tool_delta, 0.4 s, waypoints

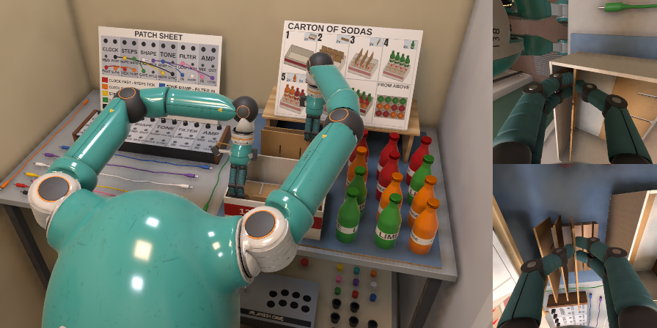R 187 816 1137, -3 100 -6, -25 -7 -97, 0, tips 0 -7 144, 12 6 146, -12 7 146. L -37 846 914, -9 93 -36, 21 37 90, 0, tips 0 7 145, 12 -7 146, -12 -7 146. Base. Camera 955, -1 63 78, 100 2 0

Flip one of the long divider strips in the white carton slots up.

R500500505t500522487i500483491m500483491 L500500500t500479488i500518491m500519490 B500500500
